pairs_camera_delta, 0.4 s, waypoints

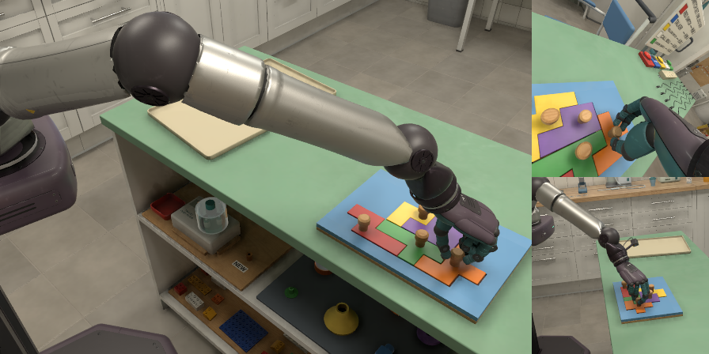R 311 123 823, 2 78 62, 100 4 -8, 18, tips 15 29 124, 24 63 125, 7 61 126, -10 43 56, -22 42 51. Base. Camera 676, -4 -77 -63

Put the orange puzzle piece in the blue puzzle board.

position x=+0 y=-12 z=-9 grip=+14 thumb thumb_x=+0 thumb_y=-6 thumb_z=+0 index index_x=+0 index_y=+9 index_z=+0 middle middle_x=+0 middle_y=+11 middle_z=-1 ring ring_x=+0 ring_y=-3 ring_z=+5 little little_x=+0 little_y=-3 little_z=+4
